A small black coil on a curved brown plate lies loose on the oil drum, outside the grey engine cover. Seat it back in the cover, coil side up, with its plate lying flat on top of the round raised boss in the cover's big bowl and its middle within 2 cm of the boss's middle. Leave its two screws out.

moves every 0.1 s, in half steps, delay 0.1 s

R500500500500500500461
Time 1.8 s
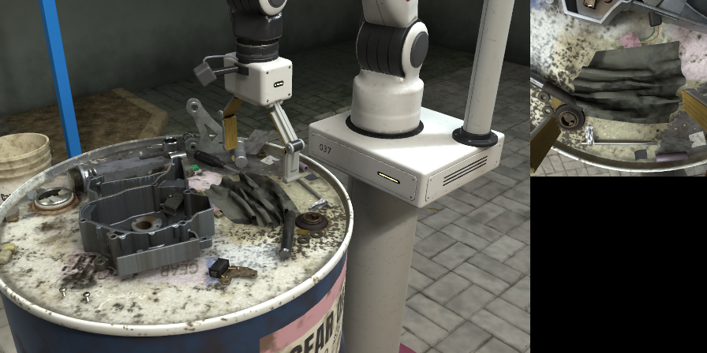C528 R494602454500600500436500577144

R496494484498496501500
R488486458495488503460
R478476423490480506500
R469468391486474508500
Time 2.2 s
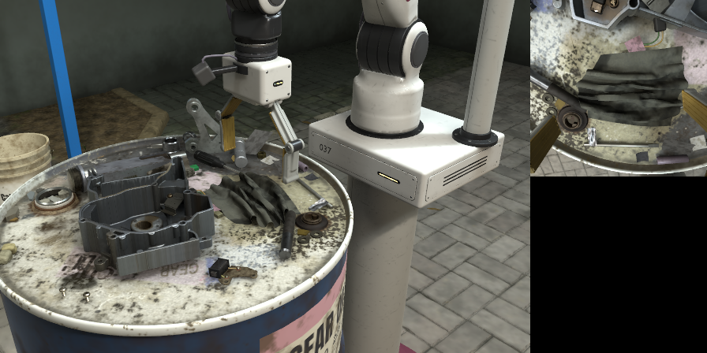C528 R493600449499600498432501574129

R464468374482468508460
R464474369480464509460
R465490371478460510460
R464510369476460511460
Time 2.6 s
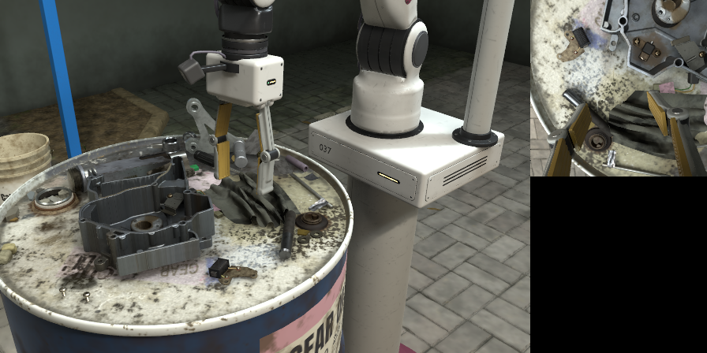C528 R487596430496599488420504560051

R466524377478464510478
R470530393482472508500
R479524425488482507500
R488516458493490504500
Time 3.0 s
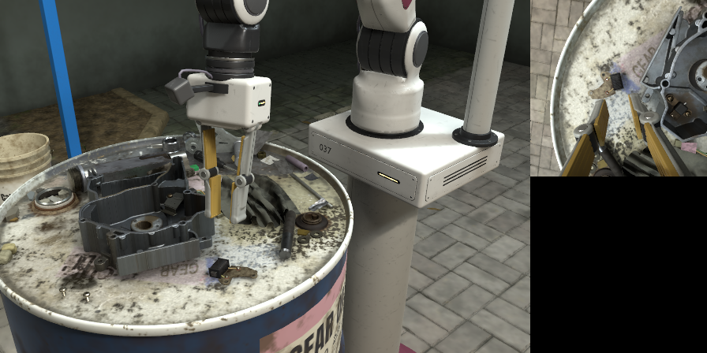C528 R482600412494597478411505545028

hold
hold
hold
hold
R499514498
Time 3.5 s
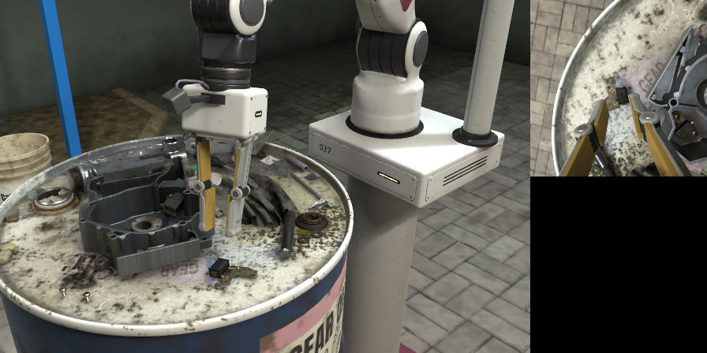C528 R482601410494597476410505543028

R498528497
R498542497
R498546497
R498548497
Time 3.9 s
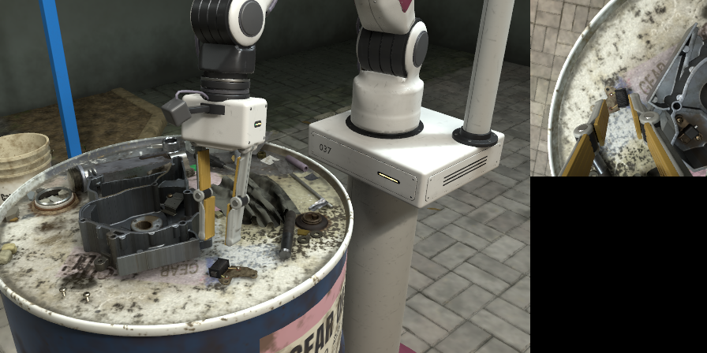C528 R481606409494597476410505543028

R496548497
R496546497
R496542497
R499530498
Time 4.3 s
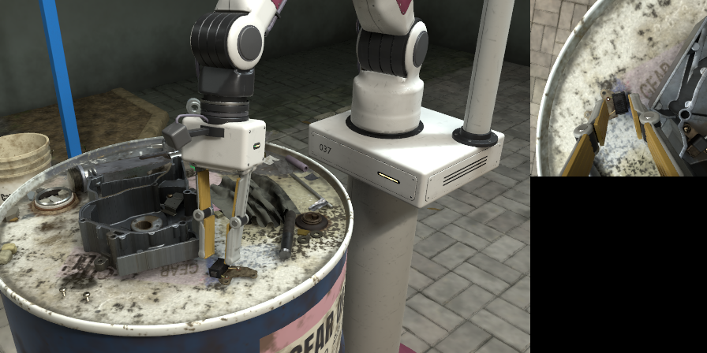C528 R481613409494597476410505543028

hold
hold
R500502500500500500472
hold
hold
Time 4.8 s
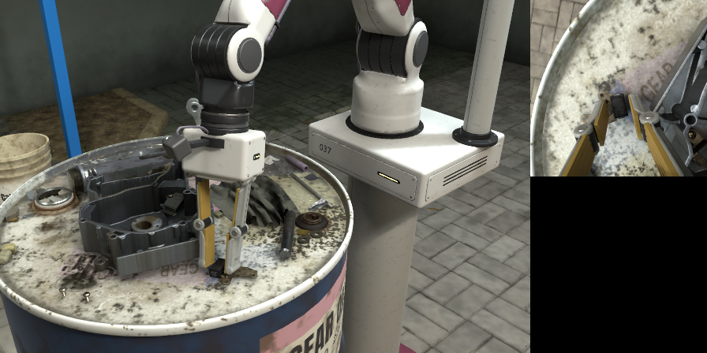C528 R481615409494597476410505543028

hold
hold
hold
hold
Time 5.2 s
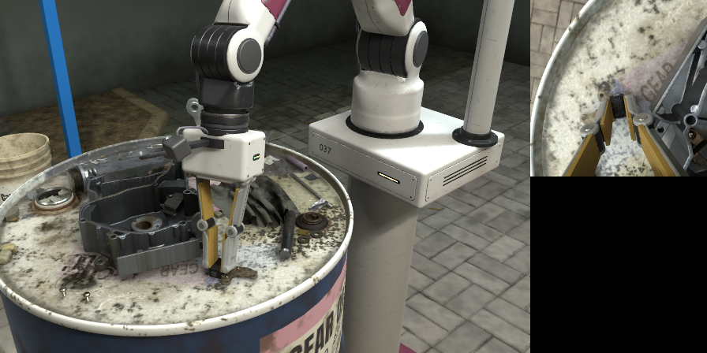C528 R481615409494597476410505543017

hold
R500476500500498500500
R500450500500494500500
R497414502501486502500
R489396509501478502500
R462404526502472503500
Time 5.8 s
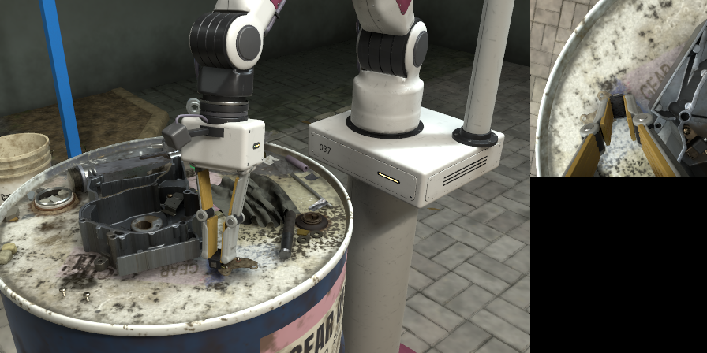C528 R481607409494597476408504539017

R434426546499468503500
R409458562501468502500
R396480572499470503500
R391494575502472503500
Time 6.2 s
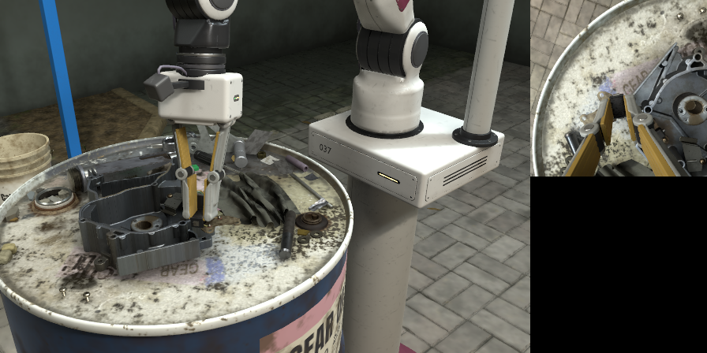C528 R471596416497597475403503523017

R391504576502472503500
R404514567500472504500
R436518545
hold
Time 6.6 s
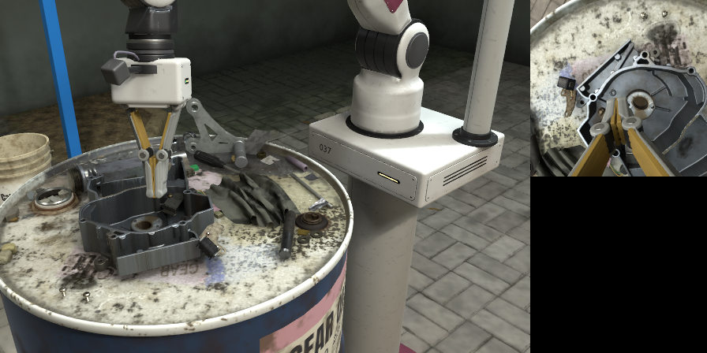C528 R454597427500597475400502508000

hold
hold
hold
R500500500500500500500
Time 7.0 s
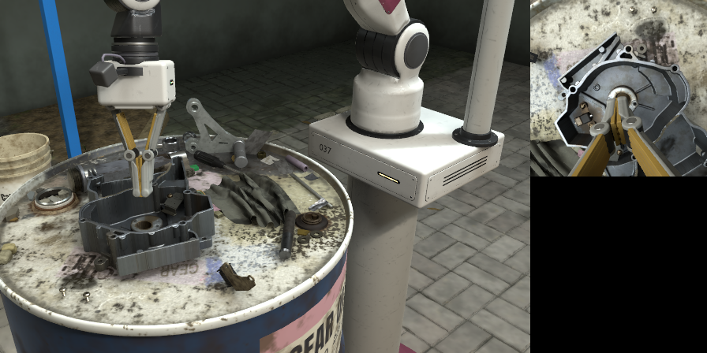C528 R452598429500597475400501505000

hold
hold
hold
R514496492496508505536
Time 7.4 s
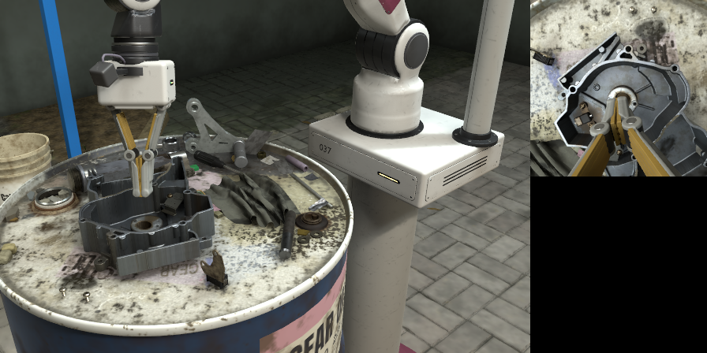C528 R452598429500597475400501505000

R529494486490516510500
R546490476481524515500
R557490471476530518500
R566492466474532519500
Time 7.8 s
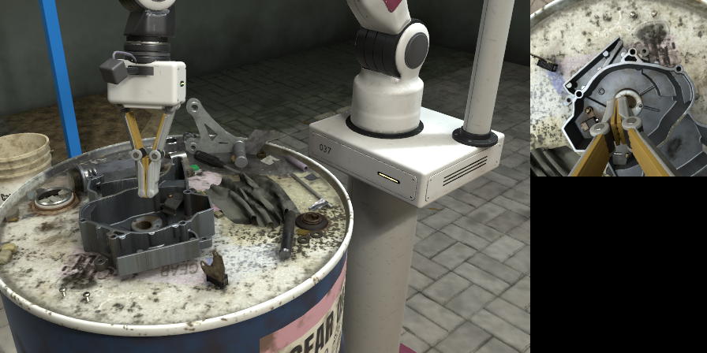C528 R456597426492595470401496514002

R574496461471532518500
R583500456469530518500
R592504451464528518500
R597506448463526516500
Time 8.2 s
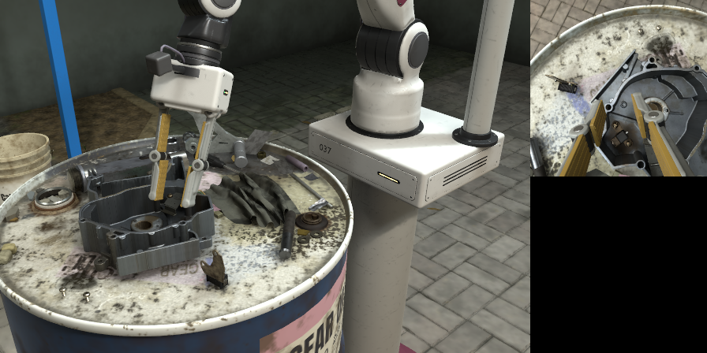C528 R468596420477588458406490532036

R593508448463526516500
R577510453462526514500
R559510458461526512500
R546514459460526511500
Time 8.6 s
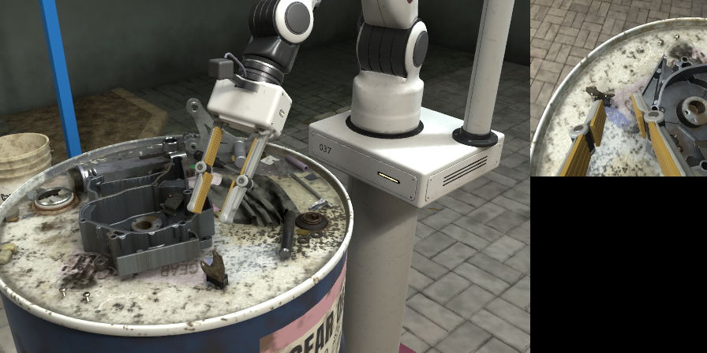C528 R481598413462575446412490547036

R536520462459524509500
R523526471464522509500
R513526482469518506500
R506516490480512504500
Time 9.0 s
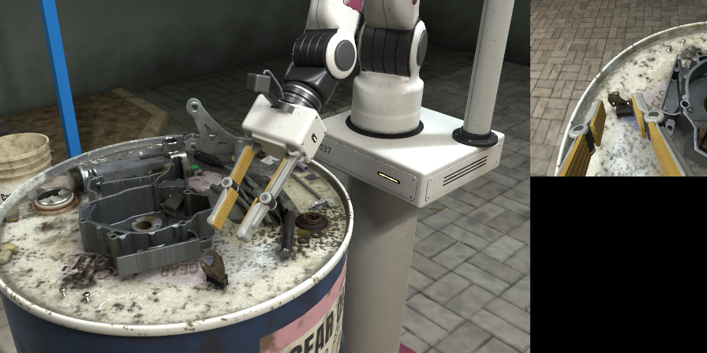C528 R487601407451561438420497560036

hold
hold
hold
hold
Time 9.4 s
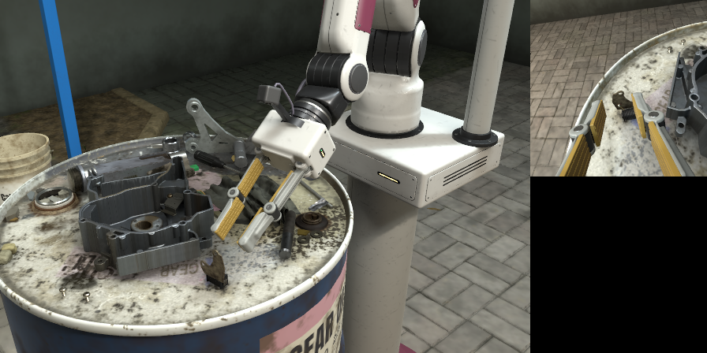C528 R488603406448556436422500563036

R491510489
R484518479
R477526471
R476524474
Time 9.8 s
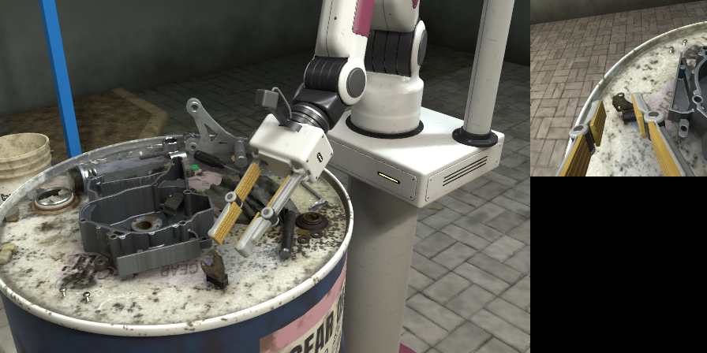C528 R486605404448556436422500563036

R482518480
hold
hold
R500502500500500500464
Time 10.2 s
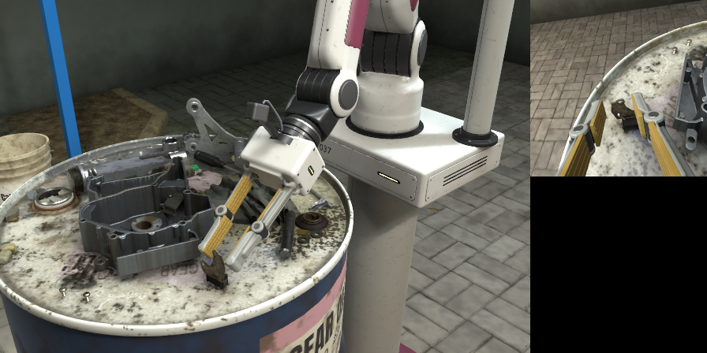C528 R483607401448556436422500563036

R500500500
hold
hold
hold
hold
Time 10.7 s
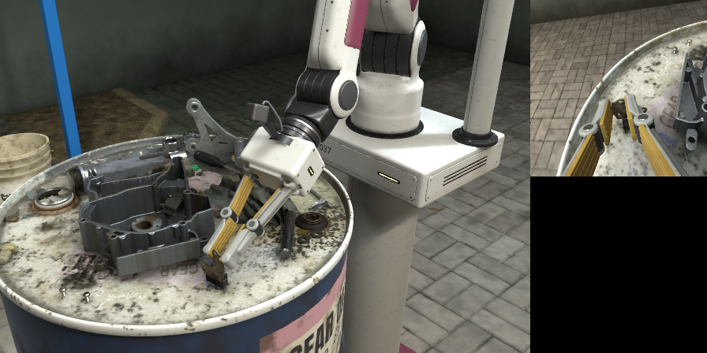C528 R483607401448556436422500563017

hold
hold
R502486499503494505500
R504472500509486511500
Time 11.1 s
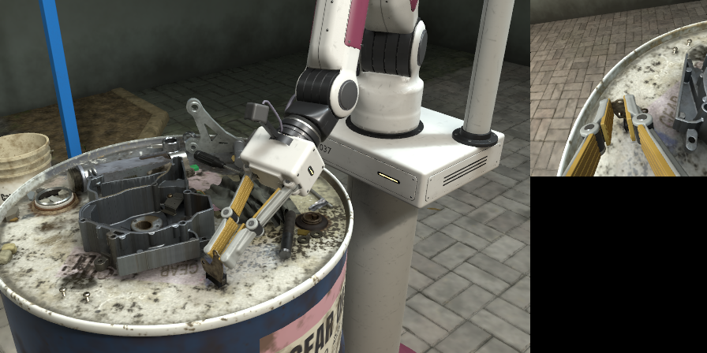C528 R483607401448556436422500563016

R504452500515476519500
R505444502521470525500
R504444503523466529500
R501450506525466529500
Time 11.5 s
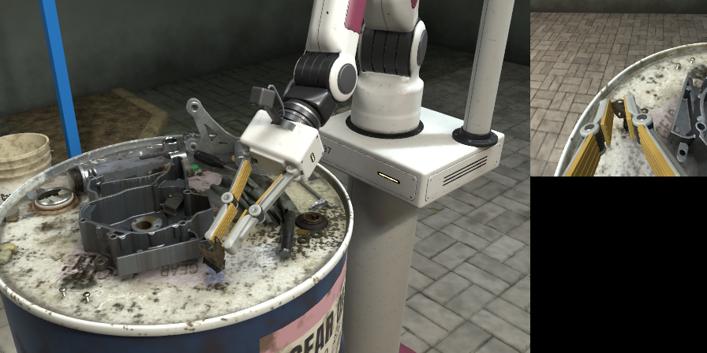C528 R484599401451556434415485550016

R497458511526466531500
R491464517528468530500
R486470519528468530500
R481476524530468529500
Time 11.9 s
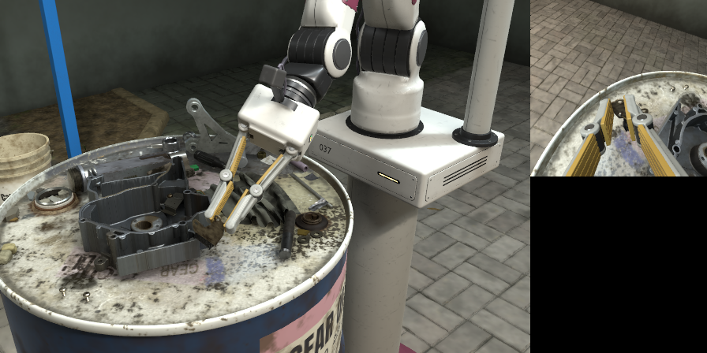C528 R483593403453558433412464531016

R480484525532468528500
R479494528533468527500
R479500528533470527500
R477504529532470525500
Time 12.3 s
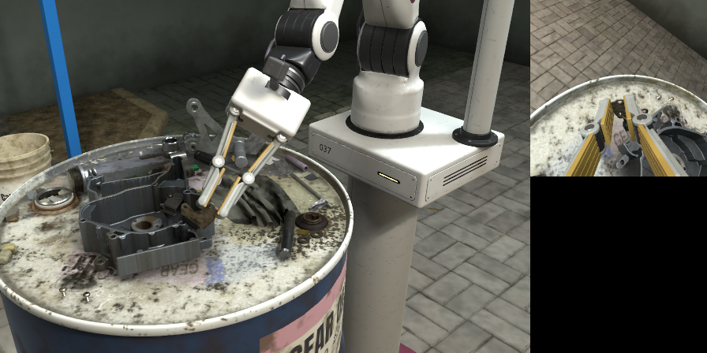C528 R480591407456563436415448508016

R477506529534470524500
R475508530534468524500
R476508531534468524500
R473508533534468524500
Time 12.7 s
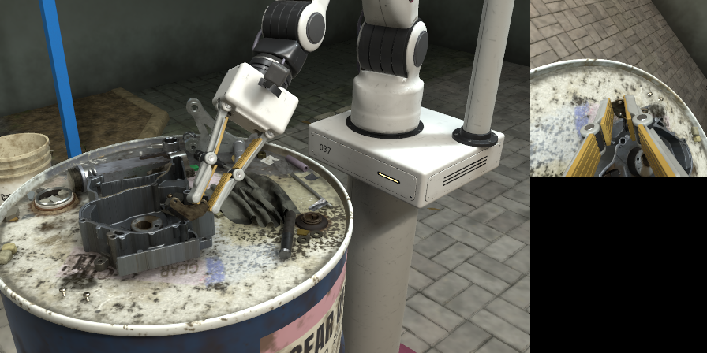C528 R477593412457568441424438483016

R474506535533468523500
R472506536533466523500
R472506536535466522500
R473506533535466522500
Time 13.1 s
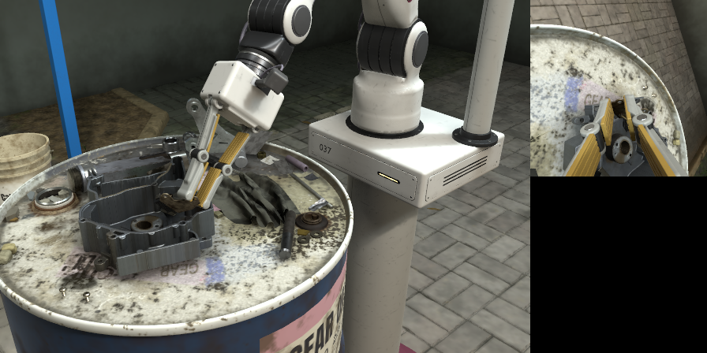C528 R473594417459573446438434458016

R473506533535466522500
R472508536534466520500
R470508537534464520500
R469508538533464518500
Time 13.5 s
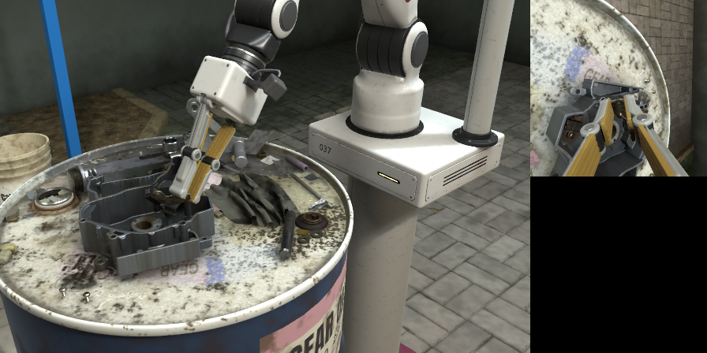C528 R469595423460578452455438436016

R469508535533464518500
R471506534532464516500
R472508532534462516500
R474508531534462516500
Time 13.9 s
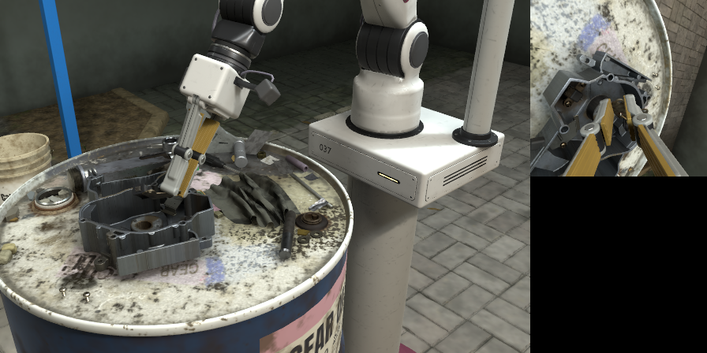C528 R464596428462583459475448418016

R476510527534462516500
R480510525533462514500
R484510520532460512500
R485512518532460512500
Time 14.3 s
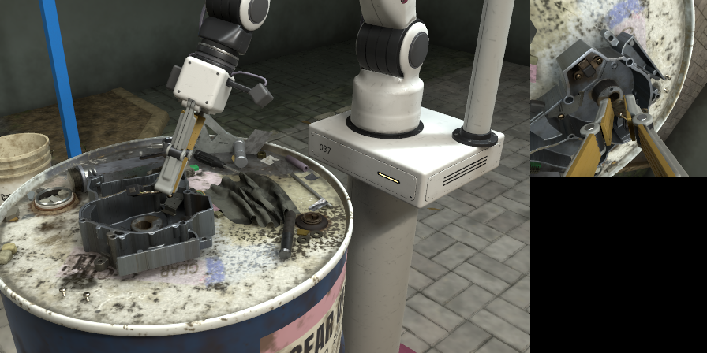C528 R461598432463587466497463407016

R485514515531460510500
R485516515533460509500
R487520514532460508500
R486520512532458508500
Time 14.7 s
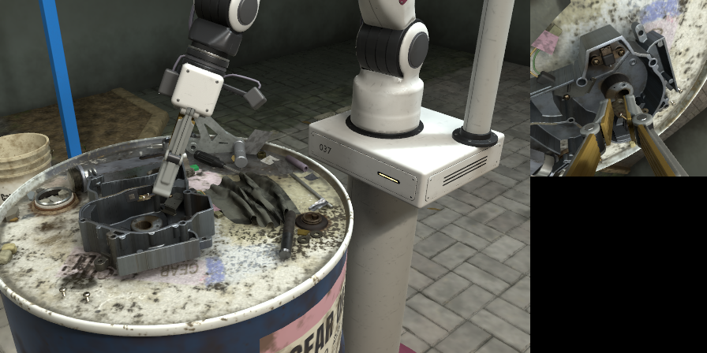C528 R458600434465590474520480404016

R488522511532458508500
R489522509531458506500
R492520507528464505500
R493518504523470503500
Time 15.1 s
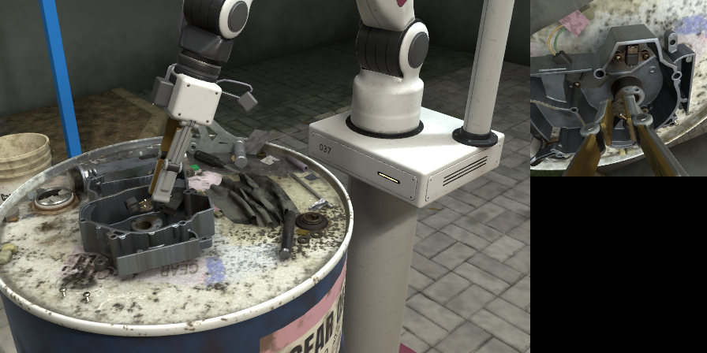C528 R457604436467593482542497409016

R497512502515480503500
hold
hold
R500500500
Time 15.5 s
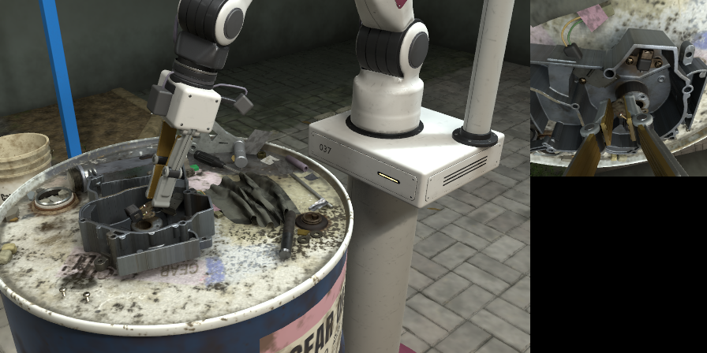C528 R456605436468593485550503413016

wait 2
R500506500
R500514500498500501500
R500518500
R500518500
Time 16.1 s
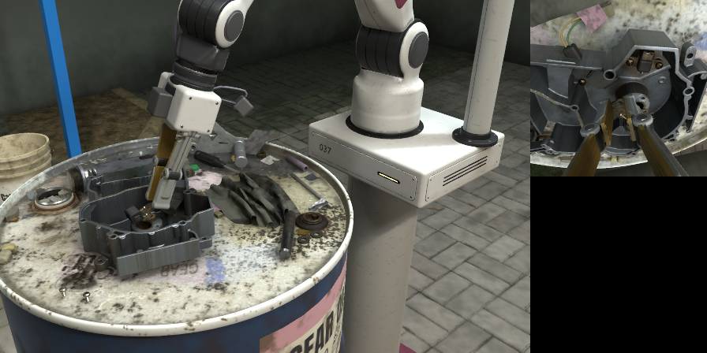C528 R456607436467593485550503413016

hold
R500506500500500500515
R500504500
R500502500
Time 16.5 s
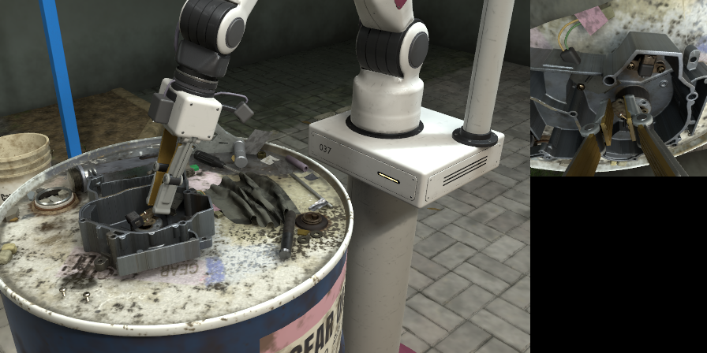C528 R456608436467593485550503413016

hold
hold
hold
hold
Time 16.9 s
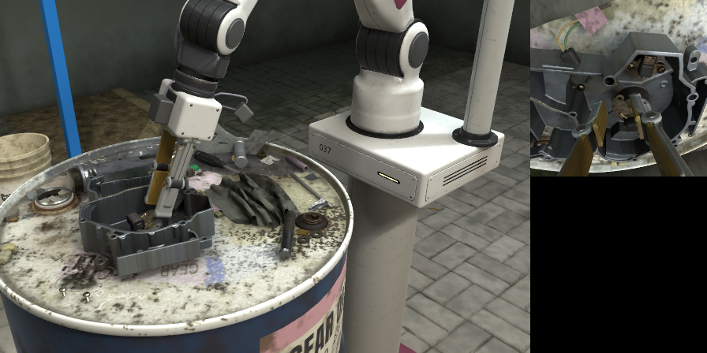C528 R456608436467593485550503413031

hold
R500480500
R500460500500500500515
R505428504
R512410509500500500531
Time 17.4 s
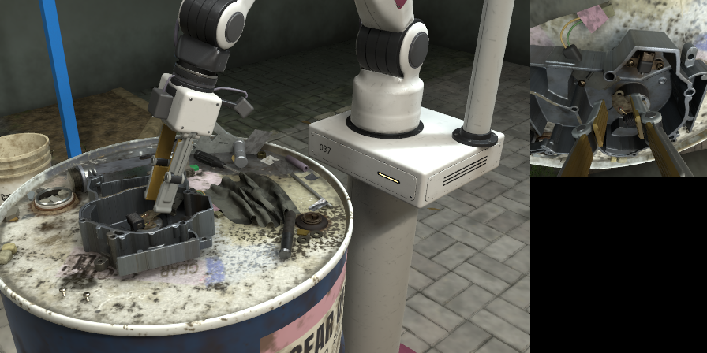C528 R456603436467593484550503413031

R527402524
R535408533500500500539
R538424536
R532444533
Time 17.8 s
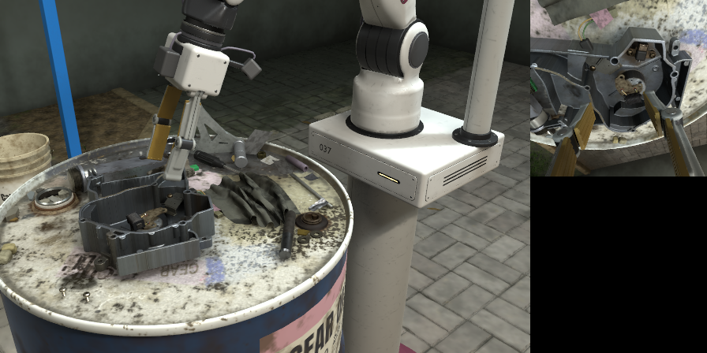C528 R461589440467593484550503413070

R521466521
hold
hold
hold
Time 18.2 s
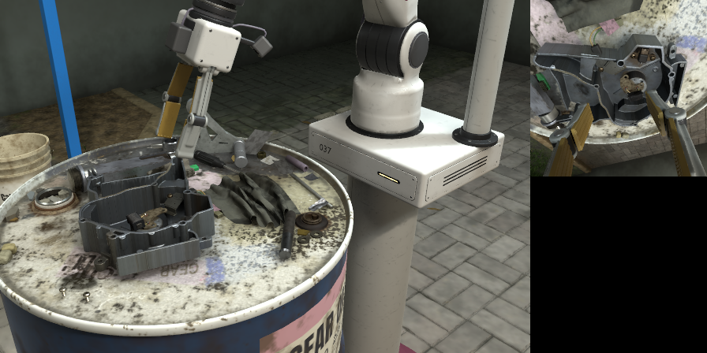C528 R463585443467593484550503413070

hold
hold
hold
hold
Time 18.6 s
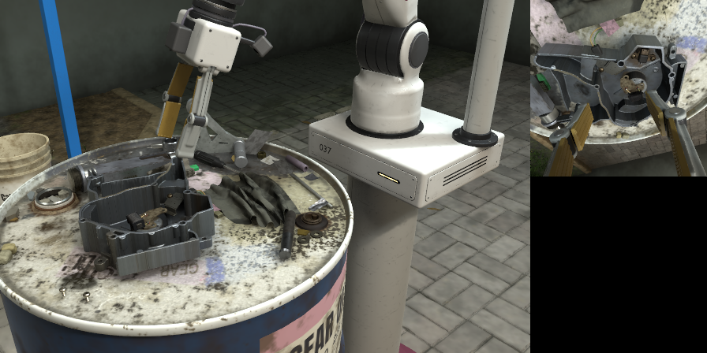C528 R463585443467593484550503413070

hold
hold
hold
hold
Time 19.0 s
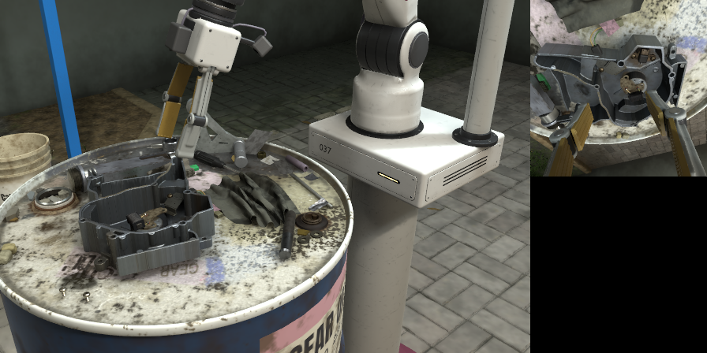C528 R463585443467593484550503413070

done
